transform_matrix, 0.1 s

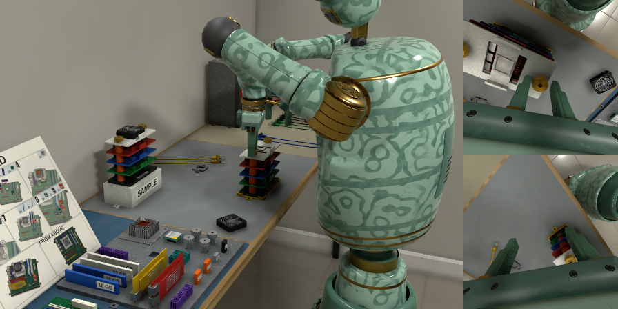R 368 -296 174, -1 1 -100, -88 48 1, 79. L 371 -70 143, 0 0 -100, -19 98 0, 33. Base. Camera -159 1404 698, 35 -87 -34, -93 -38 1
right matrix: -0.481 -0.877 -0.006 0.368 -0.877 0.481 0.006 -0.296 -0.002 0.008 -1.000 0.174; gripper: 0.079
left matrix: -0.981 -0.195 0.004 0.371 -0.195 0.981 0.005 -0.070 -0.005 0.004 -1.000 0.143; gripper: 0.033
base: 0.000 0.000 0.000

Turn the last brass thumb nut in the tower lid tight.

right matrix: -0.481 -0.877 -0.005 0.368 -0.877 0.481 0.006 -0.296 -0.003 0.008 -1.000 0.174
left matrix: -0.955 -0.296 0.003 0.371 -0.296 0.955 0.005 -0.071 -0.005 0.004 -1.000 0.142; gripper: 0.019
